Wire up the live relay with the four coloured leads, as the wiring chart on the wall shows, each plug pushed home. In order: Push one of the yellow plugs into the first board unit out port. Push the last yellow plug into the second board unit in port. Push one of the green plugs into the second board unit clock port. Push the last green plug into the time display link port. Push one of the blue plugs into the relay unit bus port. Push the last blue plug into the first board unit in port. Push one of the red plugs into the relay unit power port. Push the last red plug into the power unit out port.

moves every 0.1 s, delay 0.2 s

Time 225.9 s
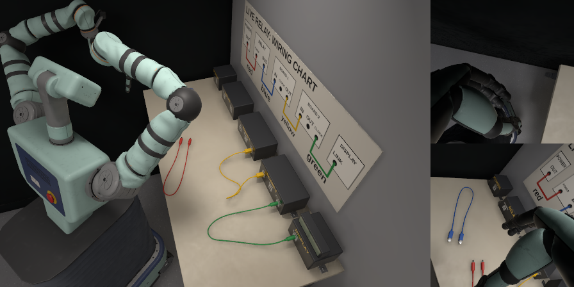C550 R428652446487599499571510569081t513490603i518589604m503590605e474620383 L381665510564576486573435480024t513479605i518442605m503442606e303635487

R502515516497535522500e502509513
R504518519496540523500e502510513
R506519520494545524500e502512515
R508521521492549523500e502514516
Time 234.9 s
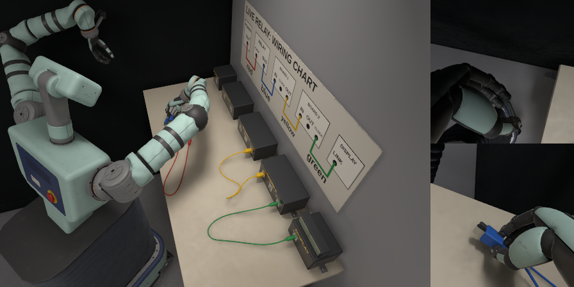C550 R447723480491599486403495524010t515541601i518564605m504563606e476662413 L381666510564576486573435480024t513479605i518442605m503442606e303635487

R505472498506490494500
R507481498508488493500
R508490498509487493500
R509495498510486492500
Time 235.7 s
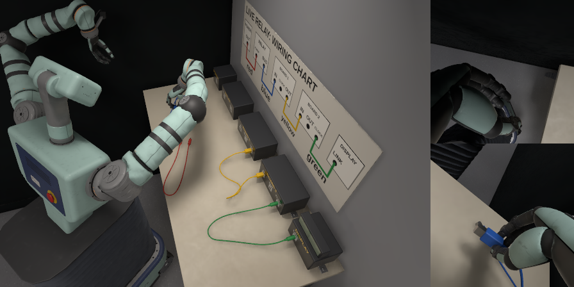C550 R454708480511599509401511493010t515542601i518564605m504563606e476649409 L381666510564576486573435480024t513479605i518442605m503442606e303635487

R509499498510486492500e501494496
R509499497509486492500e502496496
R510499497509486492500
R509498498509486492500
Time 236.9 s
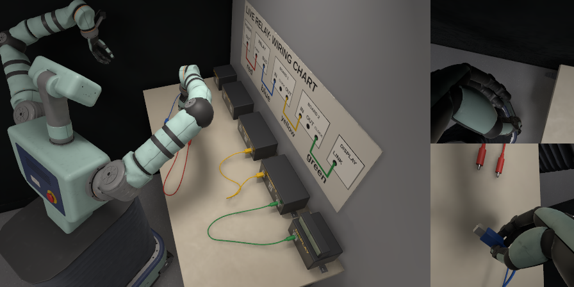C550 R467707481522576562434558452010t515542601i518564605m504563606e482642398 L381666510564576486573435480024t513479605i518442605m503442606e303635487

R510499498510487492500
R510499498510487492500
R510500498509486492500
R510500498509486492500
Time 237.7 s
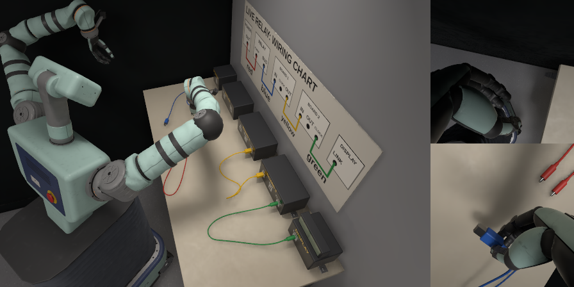C550 R476707482506550587474585453010t515542601i518564605m504563606e488644387 L381665510564576486573435480024t513479605i518442605m503442606e303635487

R511500499510486492500
R511501499510487492500
R511502499510487492500
R512507499509487492500
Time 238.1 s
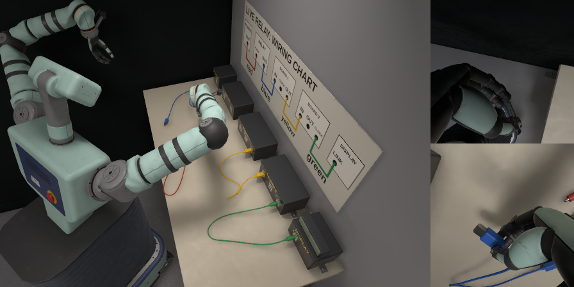C550 R480707482491536593495593463010t515542601i518564605m504563606e492647381 L381665510564576486573435480024t513479605i518442605m503442606e303635487

R512515500508488493500
R511525501506492495500
R510530501503496498500e503519507
R511522502
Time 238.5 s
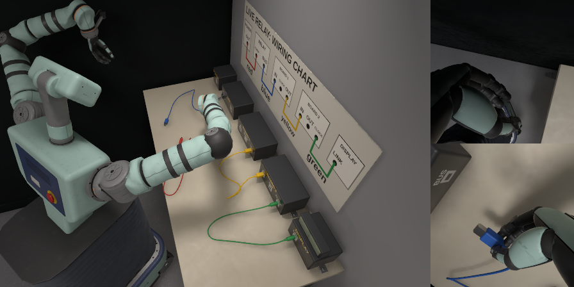C550 R485713482477526594511596476010t515542601i518564605m504563606e495653378 L381665510564576486573435480024t513479605i518442605m503442606e303635487

R513509503
R508501501
hold
R500498499
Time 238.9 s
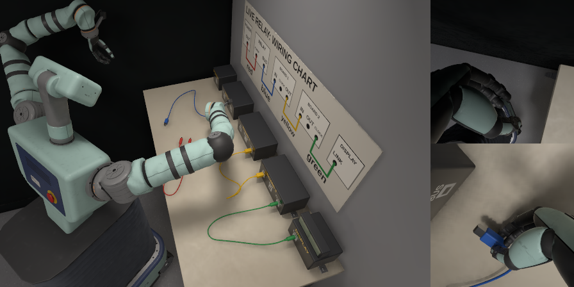C550 R490721484475525594512597477010t515542601i518564605m504563606e496659379 L381665510564576486573435480024t513479605i518442605m503442606e303635487

hold
R500499500
R507499502499502502500
R514498504498504505500
R518498506498505507500
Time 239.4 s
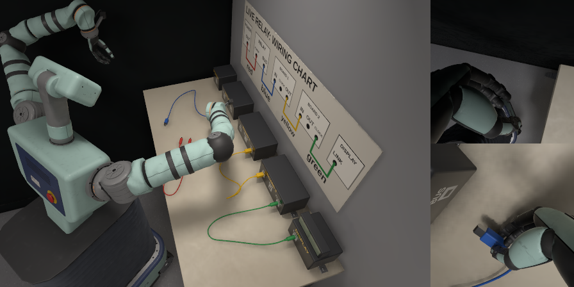C550 R491721484476525594512597477010t515542601i518564605m504563606e496660380 L381665510564576486573435480024t513479605i518442605m503442606e303635487

R519499506498506507500
R517499505498505505500
R514498504499503503500
R510499502
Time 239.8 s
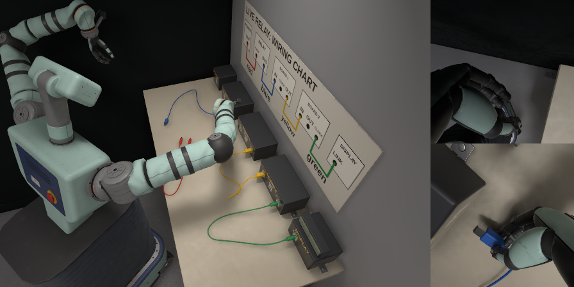C550 R498721487480526594501596473010t515542601i518564605m504563606e496664382 L381665510564576486573435480024t513479605i518442605m503442606e303635487

R507499501
R506498501
R505498501
hold
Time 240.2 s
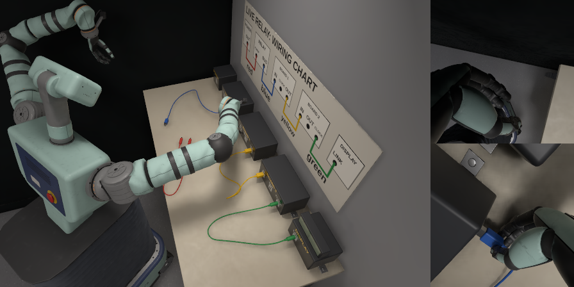C550 R504721488481527595498596472010t515542601i518564605m504563606e496666384 L381665510564576486573435480024t513479605i518442605m503442606e303635487

hold
hold
Rt501507497i500490501m500488499
Rt502511495
Rt503514493m500487499
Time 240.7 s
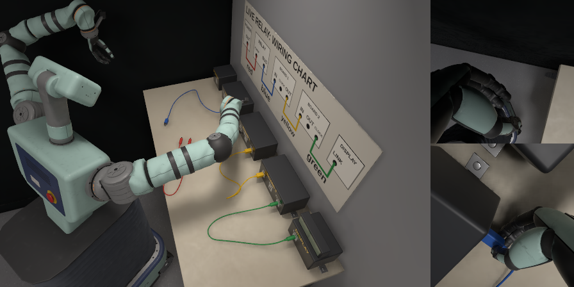C550 R505721489482527595498596472009t514542601i518564605m504563606e496667385 L381665510564576486573435480024t513479605i518442605m503442606e303635487

Rt504518490m500486497
Rt505521486
Rt505524483
Rt505525482
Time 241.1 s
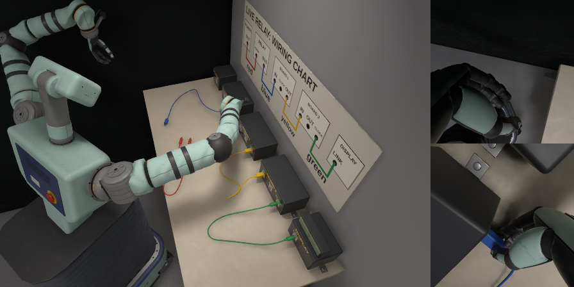C550 R505721489482527595498596472006t514541602i518562607m503558608e496667385 L381665510564576486573435480024t513479605i518442605m503442606e303634487

hold
hold
R503499499t501504499
R506498500t502505498
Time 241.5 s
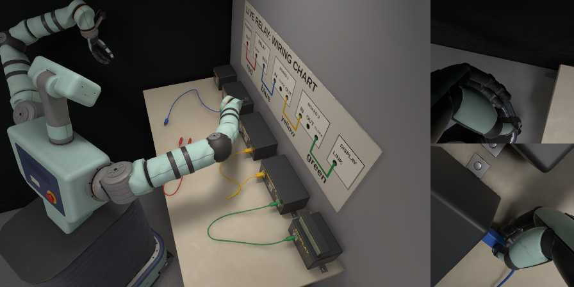C550 R505721489482527595498596473005t515544600i518564607m503558608e496666385 L381665510564576486573435480024t513479605i518442605m503442606e303634487

R508498501t503507496
R508499502t503512494m501489496
R509499502t505515491
R511499501t507518489
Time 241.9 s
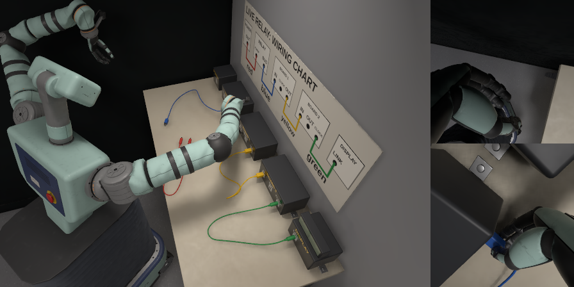C550 R506721489481527595498596472005t513541601i518562607m502556608e495667385 L381665510564576486573435480024t513479605i518442605m503442606e303635487

hold
hold
hold
hold
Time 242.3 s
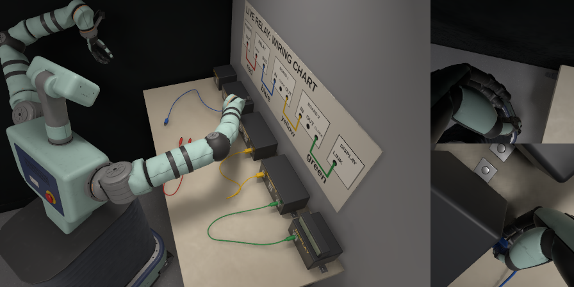C550 R507721490481527594497596472005t513543600i518563607m502557608e495668387 L381665510564576486573435480024t513479605i518442605m503442606e304634487

hold
R502498498
R500498498
R498499497
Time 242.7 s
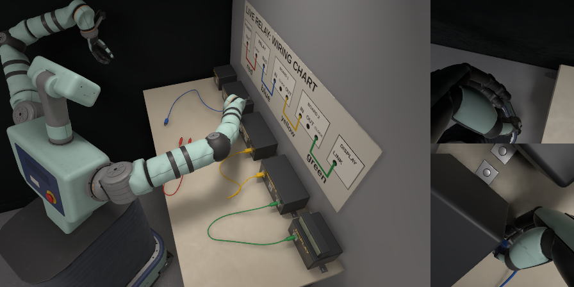C550 R508721490481527594497596472005t513543600i518563608m502557608e495668387 L381665510564576486573435480024t513479605i518442605m503442606e304634487

R497499497
hold
Rt500504498
Rt500507497
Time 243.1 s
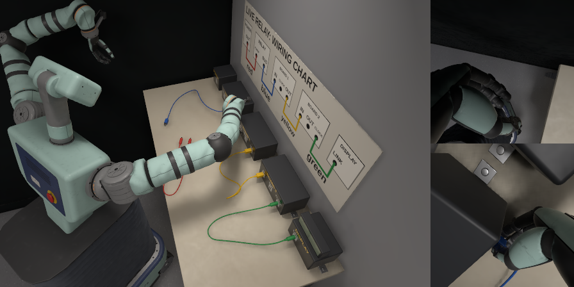C550 R507721490482527595498596473005t515543600i519563608m503557608e495667386 L382666510564576486573435480024t513479605i518442605m503442606e304634487

R498498498t500510496
Rt501515493
Rt502519490
Rt500504498i499488498m501495497
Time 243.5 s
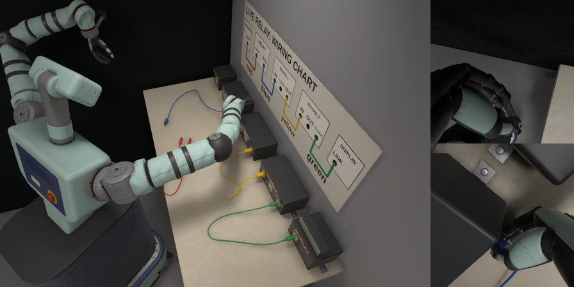C550 R507721490482527595498596473005t515541601i519562607m503555608e496667385 L382665510564576486573435480024t513479605i518442605m503442606e303635487

Rt497475503i498492497m501501497
Rt497464503i498497497m501506496
Rt498457499i498505496m501514496
Rt500481500i499507497m500516497
